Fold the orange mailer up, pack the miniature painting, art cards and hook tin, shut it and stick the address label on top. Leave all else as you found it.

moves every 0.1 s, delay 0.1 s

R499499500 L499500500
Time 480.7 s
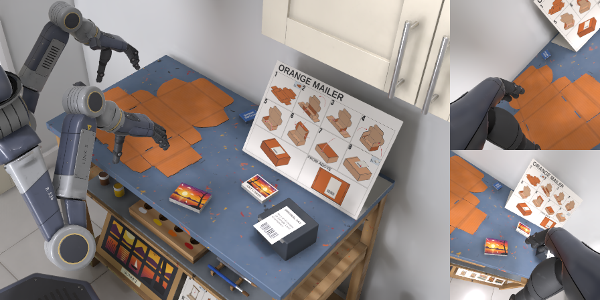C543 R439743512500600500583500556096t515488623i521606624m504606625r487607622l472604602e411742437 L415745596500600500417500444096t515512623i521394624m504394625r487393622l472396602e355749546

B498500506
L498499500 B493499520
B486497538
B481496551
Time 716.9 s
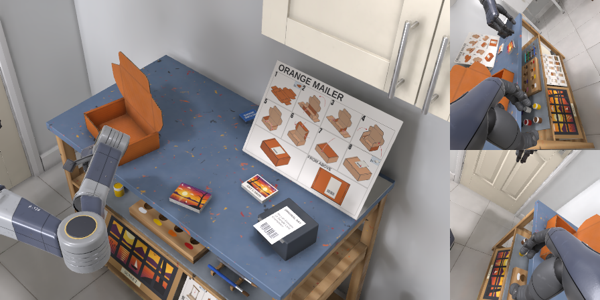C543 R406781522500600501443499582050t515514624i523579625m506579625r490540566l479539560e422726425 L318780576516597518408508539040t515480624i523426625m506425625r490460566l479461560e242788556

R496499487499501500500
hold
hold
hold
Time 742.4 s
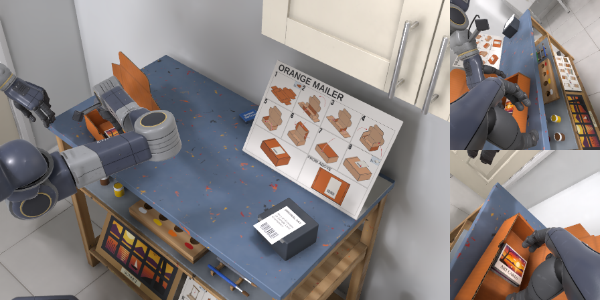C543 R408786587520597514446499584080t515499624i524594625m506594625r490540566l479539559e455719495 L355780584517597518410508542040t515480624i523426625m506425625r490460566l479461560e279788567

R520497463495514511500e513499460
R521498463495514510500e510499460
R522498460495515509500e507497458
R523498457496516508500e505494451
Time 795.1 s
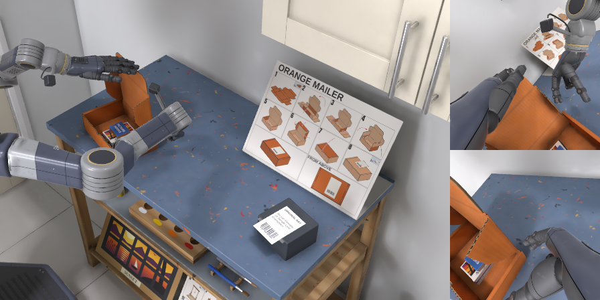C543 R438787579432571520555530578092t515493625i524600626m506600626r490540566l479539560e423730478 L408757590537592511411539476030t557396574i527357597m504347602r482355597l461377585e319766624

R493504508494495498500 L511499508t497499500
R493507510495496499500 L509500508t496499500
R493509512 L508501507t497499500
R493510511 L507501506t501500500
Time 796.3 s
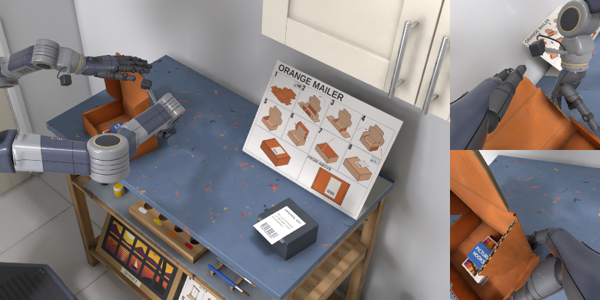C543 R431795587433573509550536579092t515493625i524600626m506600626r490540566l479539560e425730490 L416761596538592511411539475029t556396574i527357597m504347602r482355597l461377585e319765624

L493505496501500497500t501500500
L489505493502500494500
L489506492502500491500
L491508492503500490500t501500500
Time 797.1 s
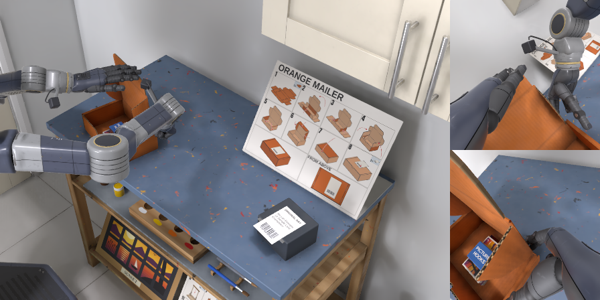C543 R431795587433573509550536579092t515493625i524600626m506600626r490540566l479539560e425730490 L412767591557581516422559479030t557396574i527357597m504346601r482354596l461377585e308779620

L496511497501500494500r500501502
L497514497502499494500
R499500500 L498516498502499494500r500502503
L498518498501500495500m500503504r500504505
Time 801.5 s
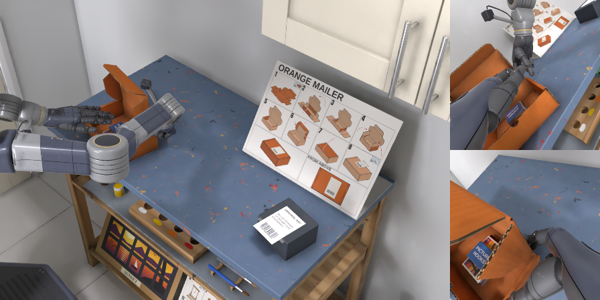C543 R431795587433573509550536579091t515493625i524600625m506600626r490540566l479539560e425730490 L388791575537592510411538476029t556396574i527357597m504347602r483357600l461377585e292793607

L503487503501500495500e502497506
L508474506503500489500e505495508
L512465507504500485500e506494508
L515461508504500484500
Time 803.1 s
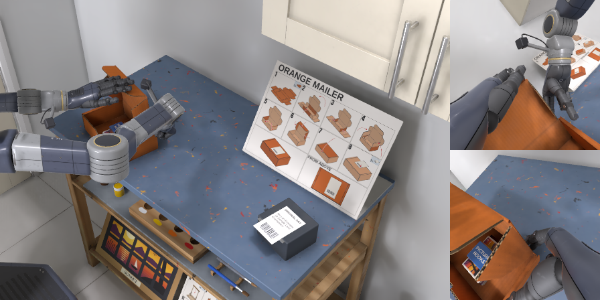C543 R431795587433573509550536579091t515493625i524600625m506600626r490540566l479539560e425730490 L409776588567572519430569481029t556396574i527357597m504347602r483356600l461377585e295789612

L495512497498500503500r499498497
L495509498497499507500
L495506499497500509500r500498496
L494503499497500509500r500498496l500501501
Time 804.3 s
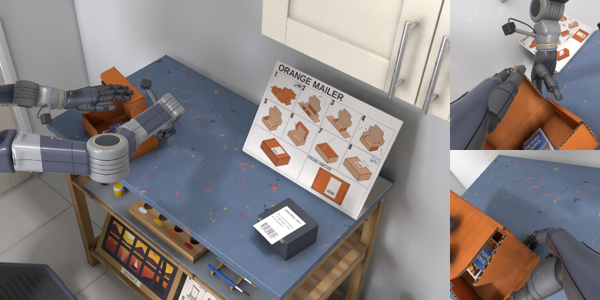C543 R431795587433573509550536579091t515493625i524600625m506600626r490540566l479539560e425730490 L404780586549586514417551477031t556396574i527356596m504345600r482353594l460377585e300785616

L494502497499500502500m500503504
L489503494499501503500
L488504493499501503500r500501502
L488505492499500503500l500500499
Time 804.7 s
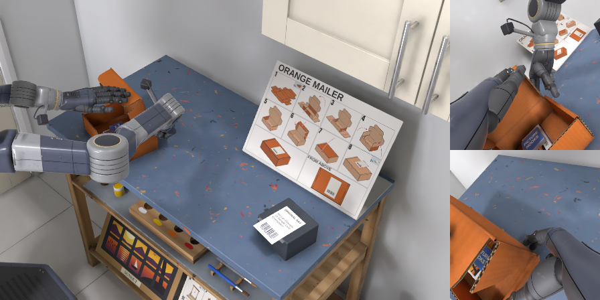C543 R431795587433573509550536579091t515493625i524600625m506600626r490540566l479539560e425730490 L401781585547587513416549477030t556396574i527357597m504345600r482354596l460378586e300786615

L488506492499500503500m500504504r500502503
L488507492499500503500r500501502
L489507493499500504500r500501501
L490507494498500504500
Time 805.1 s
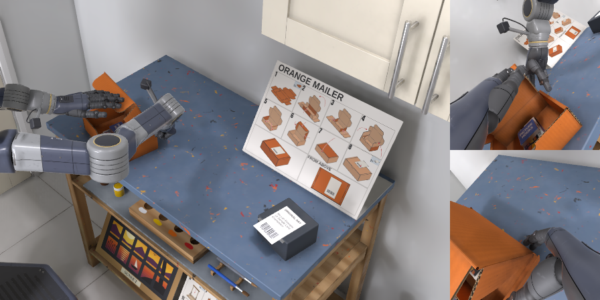C543 R431795587433573509550536579091t515493625i524600625m506600626r490540566l479539560e425730490 L396783581544589513414546477030t556396574i527357597m504345600r482353596l460378585e297788613

L493505496m500505505r500502503
Lm500505505r500503503l500500501
Lm500505505r500501501
L500502500m500505506r499501500
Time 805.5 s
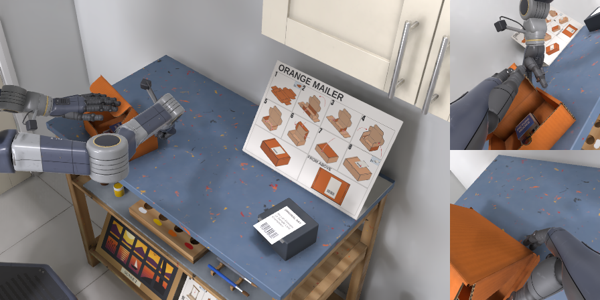C543 R431795587433573509550536579091t515493625i524600625m506600626r490540566l479539560e425730490 L393784580543590512414544477030t556396574i527357597m505346601r483355597l460377585e296789612

hold
L499503500m500505506r500502501
L496505497499500502500l500500499
L492508495499500503500r500503502e498501500
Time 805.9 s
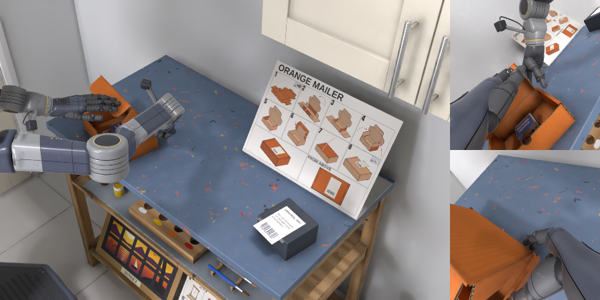C543 R431795587433573509550536579091t515493625i524600625m506600626r490540566l479539560e425730490 L393784580543590512414544476030t556396574i527357597m504346601r482355597l460378586e296789612

L491509494499500503500r500503502
L491509494499500504500r500502502
L492510495499500504500
L492511495499500504500
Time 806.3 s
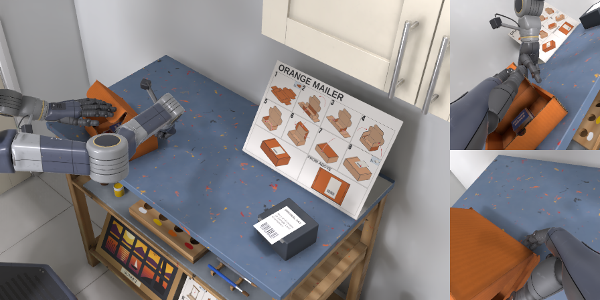C543 R431795587433573509550536579091t515493625i524600625m506600626r490540566l479539560e425730490 L389787577540591511412542476030t556396574i527357597m504346602r482357598l460377585e295790611

L492510495498500504500r500500501l500500501
L493509496498500504500
L496507498r500500501
Lr500501502
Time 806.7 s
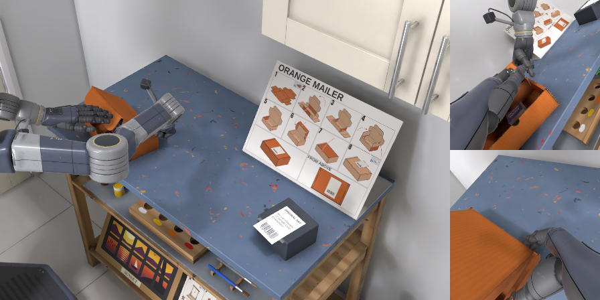C543 R431795587433574509550536579092t515493625i524600625m506600626r490540566l479539560e425730490 L386790575537592510411539476030t556396574i527357597m505347602r482357599l460377585e292792609

hold
Ri500500501 Lr500499500
R499499500499500501500 Lr500498498l500500499
R501498501494501504500i499499501 Lm499504505r500499499
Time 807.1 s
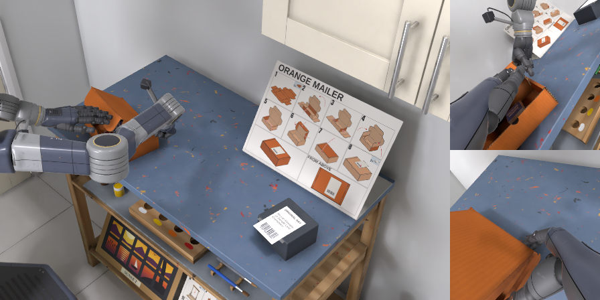C543 R431795587433573509550536579092t515493625i524602625m506600626r490540566l479539560e425730490 L386791575537592510411539476029t556396574i527357597m505347602r483356599l460377586e292792609

R503496503489503508500 Lr500503503
R504495504487504510500 Lr499498498
R504495504487504510500i500499500 Lr499497496
R504495503488504510500m500499499
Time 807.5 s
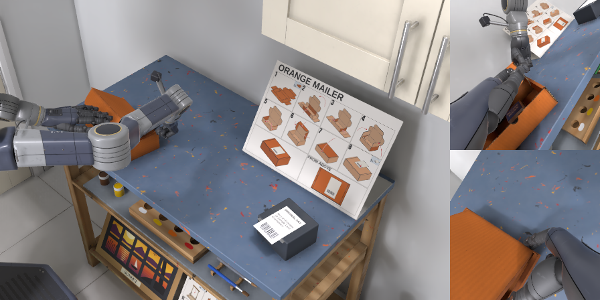C543 R432793588424565501548554569092t515493625i523601626m507601626r490540566l479539560e425728499 L386791575537592510411538476029t556396574i527357597m505348604r483357601l460377585e292792609

R503495503489505511500 Lr499497496
R502496504490507511500e495502528
R502496504491509510500 Lm498503503
R500497505493511509500 Lr500498496
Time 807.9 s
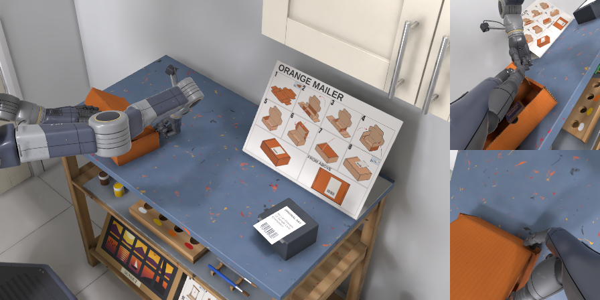C543 R434791590414552499543572555092t515493625i523600626m507601625r490540566l479539560e423729511 L386791575537592510411538476029t556396574i527357597m505348604r482356599l460377585e292792609

R498499505496514507500m499498501 Lm498503503r500500499
R496499502501515504500 Lm499503502r500502502
R495499500505515501500 Lr500498497
R493500499506515499500
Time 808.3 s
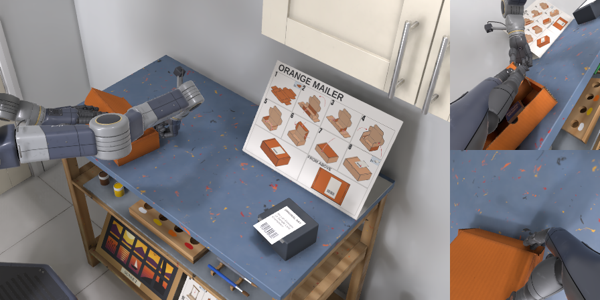C543 R433790592412544517547577543092t515493625i523600626m506601625r490540566l479539560e424730509 L386791575537592510411538476029t556396574i527357597m505349604r483358602l460377585e292792609

R492500499506514498500e503494467 L499501501m498503502r500496494
R494499499504509498500 Lr500497495
Lr500497494
Rm500496501 Lm499502503r500497494
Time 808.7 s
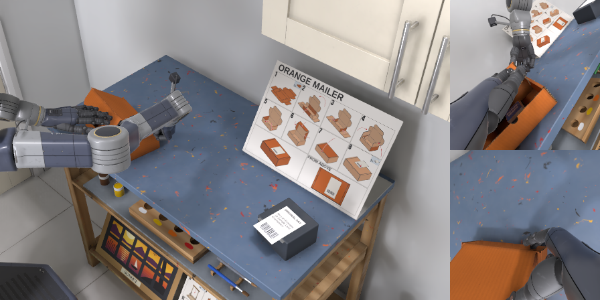C543 R432790592417545534556573540093t515493625i523600626m506602625r490540566l479539560e425728496 L386791575537592510411538476029t556396574i527357597m504349603r483357600l460377585e292792609

Lm499502502r500497494
R497500500501499500500m500495501 Lm499502503r499497493
R497500500502500498500 Lm499503504r499497493
R497500500503500496500i500501500m500497500 L499501500r499498495
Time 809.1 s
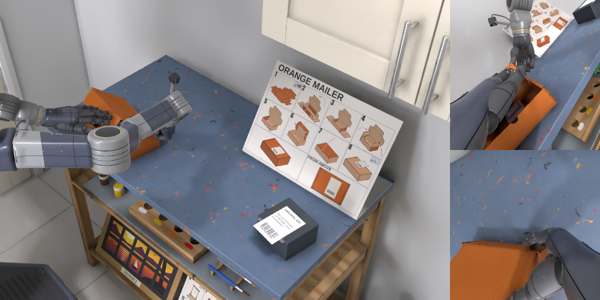C543 R432790592418545535556572541092t516493625i523600626m506601625r490540566l479539560e425728495 L386791575537593510411538476029t556396574i527357597m504348602r482354596l460377585e292792609

Rt499505501i500499500r500500499l500501499 L494499496500499501500m499502503r500501502
R497500500501500499500t499507501i500497500m500497500r500500497l500500498 L489498492500498501500m499500501r500499501
Rl501500497 L489503491m499500500r500501503
Rt499505500i500498500m500497500r500500497l501500497 L492509494m499500500r500502503
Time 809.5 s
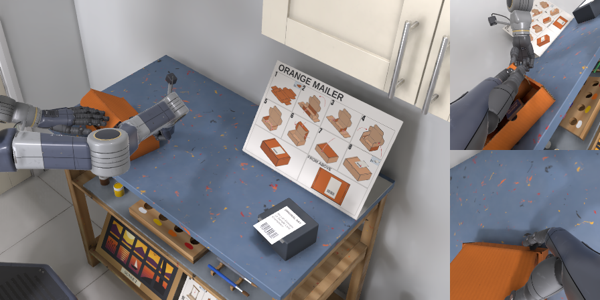C543 R431790593419546536559569542087t516497625i523598626m506600625r490540564l479539558e425728493 L383791572536593511411538475029t556396574i527357597m503347603r482353594l460377585e292793607

Rt499504500i500498500m500496500r500500497 L498513499m500503503e489502498
Rt499493499i500503500m500501500r500500502l500500502 L503515503m500501500e491500502
Rt500492499r500500502l500500502 L505513505m501502501e495500502
L506510506e498500502
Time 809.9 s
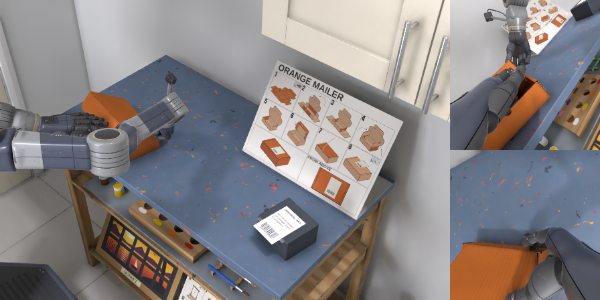C543 R431790593419547536559569542088t515497625i523599626m506600625r491540563l479539557e425728493 L383796572537592511411538475030t556396574i527357597m504346601r482355597l460377585e288794606

Rr500500502l500500502 Lm500502503e500499502
Lm500504505
Rm499497501
Lm499504505
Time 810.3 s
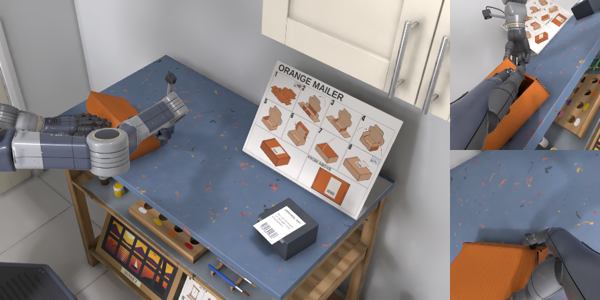C543 R431790593419547536559569543093t515493625i523600626m507603625r491540565l479539559e425728493 L385797573537592511411539475031t556396574i527357597m505344599r482355597l460377585e287794606

R498500499500499500500m499496501 L500502501m499504505
R497501499501499499500 L502503501499499502500
R496501498502499498500 L503505501m499505506
Rm498495501 L503506502499499502500m499506507
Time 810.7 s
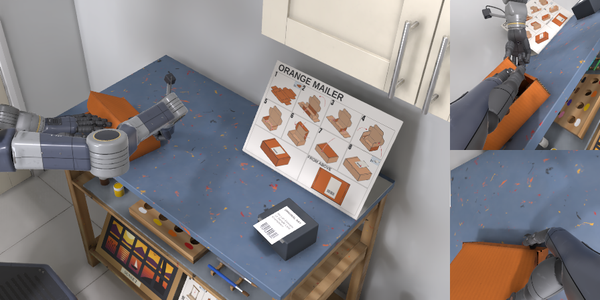C543 R431791593420548536560567544093t515493625i523600626m507602625r490540566l479539560e425728493 L385798573537592511411539474031t556396574i527357597m504344599r482355597l460377585e287794606

L502506502
L501507503m500507508
Rm498493501 L501507503m500507508
Rm498493500 L501505503
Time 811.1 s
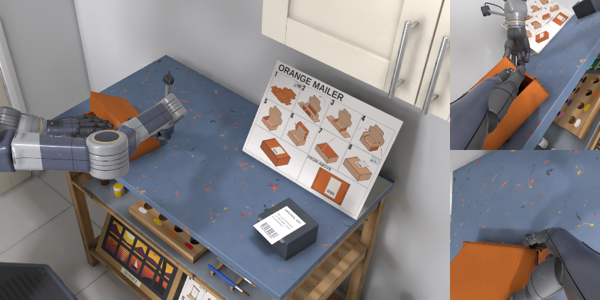C543 R431791592420548536560566545093t515493625i523600626m507603625r490540566l479539560e425728492 L386799573538592512412539474030t556396574i527357597m505345600r482355597l460377585e286795605

L500503502
Rm498493500
hold
Rm498492501
R496501498501500498500 L498505501m497504504
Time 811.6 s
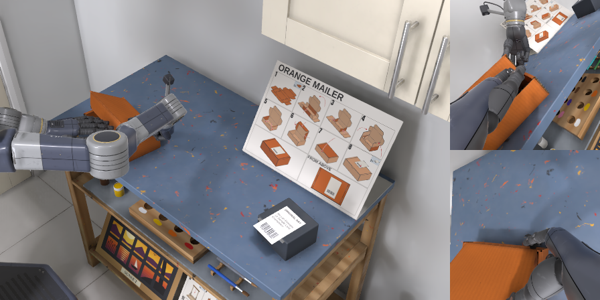C543 R431791592420548536560566545093t516493624i523600626m506602625r490540566l479539560e425728492 L386800573538592511412539474029t556396574i527357597m506347603r482355597l460377585e286795605

R495502497503500495500 L497507500498499505500
R494502496504499494500m498492501 L496508499498499505500m497503503
R494502496505499494500m498491501 L496508499498499505500
R495503497505500494500t499500500 L496508500498499505500m497502501
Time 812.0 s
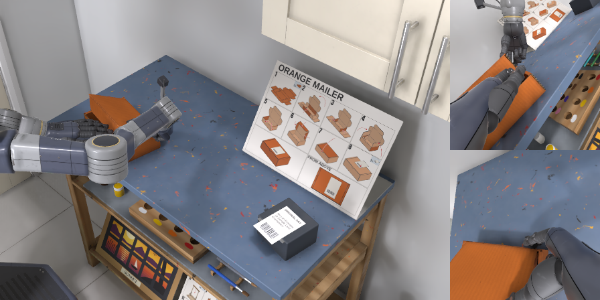C543 R430791592423552538564560548093t516493624i523600626m506602625r490540566l479539560e425728488 L385802573535593511411537474028t556396574i527357597m505349604r482355597l460377585e286795605

R494503497504500494500m499491501 L496508500498500505500m497501500
R494503497504500494500t498501500 L496508500498500505500m497500500
R494503497504500494500e499499492 L496507500499499504500m497498499
R494503497505500494500e499498493 L497507500499499503500m498498499
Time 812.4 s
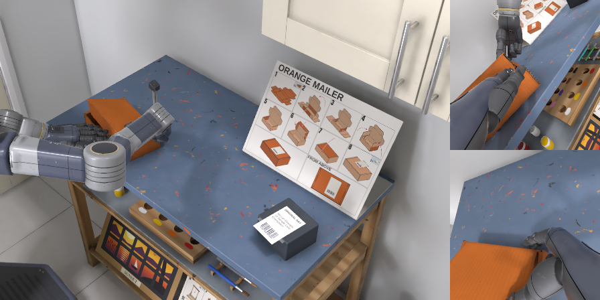C543 R429793591430556543571548552093t516492624i523600626m506600625r490540566l479539560e424729483 L383806572529595509409531473028t556396574i527357597m504350605r482355597l460377585e285795604

R495503497504500494500e499500493 L498505500499499503500m498498498
R495502498502500496500t497502500 L498502501m498500499
Rm500494500 L499501501499500501500m498499499
Rt496502500 Lm499498497
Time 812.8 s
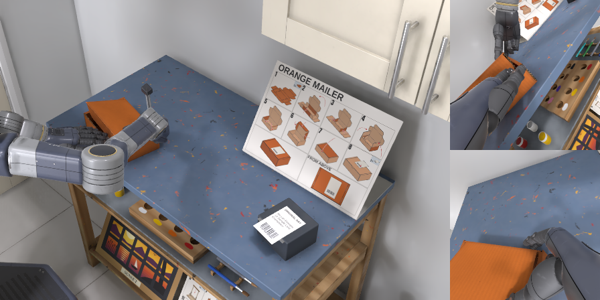C543 R429793591434559546574540554092t517492624i523600626m505599626r490540566l479539560e424728480 L382808571527596509408528473028t556396574i527357597m503349605r482355597l460377585e286796603

R497502499500499500500 Lm499497496
Rt495503500 L500500502
R497501499m501495500 Lm500498497
R497501499500500499500t494503500 Lm500497496
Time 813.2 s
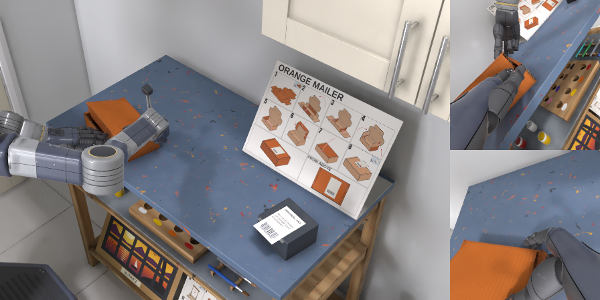C543 R429793591433559546573540555092t517492624i523600626m506599625r490540566l479539560e424729480 L382808571527596508408528473029t556396574i527357597m503349604r482355597l460377585e285796604

R498502500501502498500 L498498501m500496496
R499502500502503497500t493503501 L496496499e502497503
R498503499503502495500m500496501 L495494497
R497503498504500494500t494505501m500497501 L494494497m500498498
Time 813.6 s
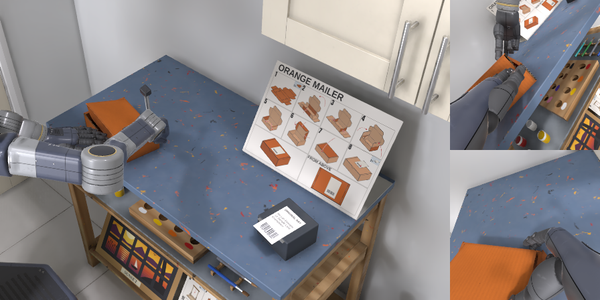C543 R429794591436560549576538553093t515491624i523600626m506598625r490540566l479539560e424728480 L381808571526596508408527473029t556396574i527357597m504348603r482355597l460377585e285796604

R497504498505500493500t495505501m500498501 L492494496m499497497
R497505498506500492500t495505500m500499500 L491493496m499496496
R496505497506500491500 L489491498m500499499
R496504497506500491500m500501500 L489488501m501501501
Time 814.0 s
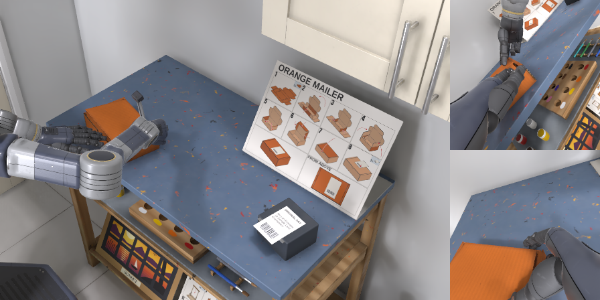C543 R428795590442562553579525556090t513494625i523600626m507598626r490540566l479539560e423729477 L378805569526596508408527472031t556396574i527357597m504344600r482355597l460377585e285796603

R497504498506500492500t498502500 L489486503
R497504498505500492500 L491486504m500501501
R498504499504500493500t499501500m499500499 L493488504
R498503499504500494500t499500500 L494491503
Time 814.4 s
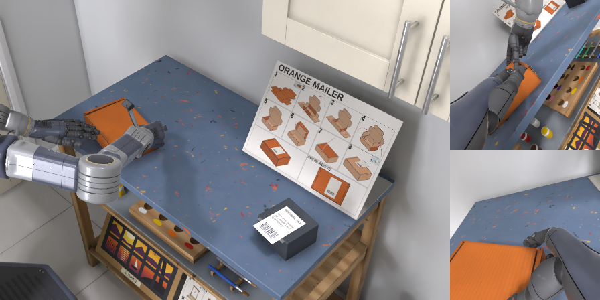C543 R427797590450564558581511557089t513496624i523600626m507599626r490540566l479539560e422730474 L374799570526596508408527472030t556396574i527357597m504346601r482355597l460377585e284796604

Rt499500500m500501499 L496495502
Rm500502500
hold
R498503500t496500500
R498501500t497505500i500497499m500495500 L498500501
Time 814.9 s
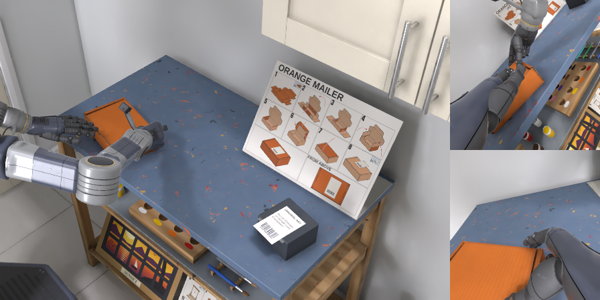C543 R427797589452564560581507558091t517494624i523600626m506600625r490540566l479539560e422730474 L373798571526596508408527472030t556396574i527357597m504346602r482355597l460377585e284795604

R501492500t498512500i500490499m500488500 L495499506
R504480499t498512500i500490499m500487500 L492497513500501500500
R505466494501501498500t500511500i501489500m500502500 L488496519500502501500
R505458489502501497500t500511500i501487500m500508500e494474485 L485496522500502501500
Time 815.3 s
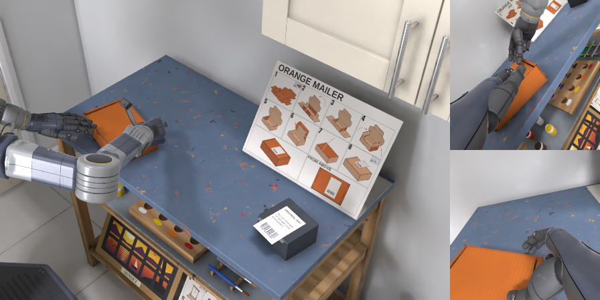C543 R429792589452564560582507557069t515505625i523590625m506589625r490540566l479539560e422728473 L371797575526596508407527473030t556396574i527357597m504346602r482355597l460377585e281795606

R507463488504500492500t500511500i500487500 L483496525500502501500
R509473489506500486500t500510500i500488500 L483496526500502502500
R511484491507501484500t500509500i500488500 L483496527499502502500
R511490493507501483500t500509500i500495500 L483495528499502501500
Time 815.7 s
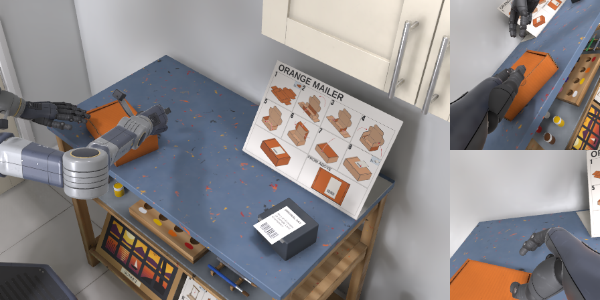C543 R433777584463567565582490556054t515517625i524575625m506598625r490540566l479539560e419717466 L364795586524597507406525476030t556396574i527357597m504346602r482355597l460377585e270789614

R509494494508501483500t500508500i500495500e498489501 L483495528500502501500
R509495494508501483500t500503499i499497500m500494501l500500499e499503498 L483495527500502502500
R510496494507501483500t501514496i499490498m500487500r500501498l500500498e500509497 L483495527500502502500
R510497493507501483500t500501500i500499500m500493500r500500501l500501500e500510495 L483495527500502501500
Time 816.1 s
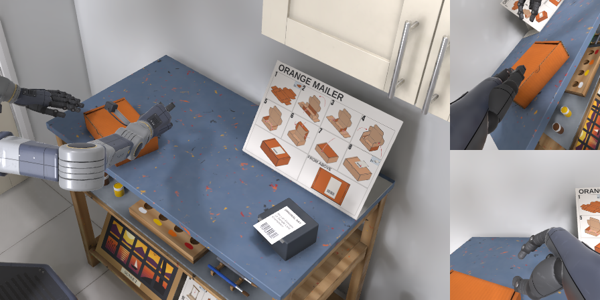C543 R438775582479566572578466553042t515525625i524568625m506597625r490540566l479539560e417712465 L358794597522597505405523479030t556396574i527357597m504346602r482355597l460377585e256780621

R510497493508502483500m500490500l500500501 L483496527499502501500
R510497494508502483500m500488500 L483496527499502502500
R510497494507501484500m500488500 L483495527500502502500
R510497494507501484500m500488500 L483495527500502501500
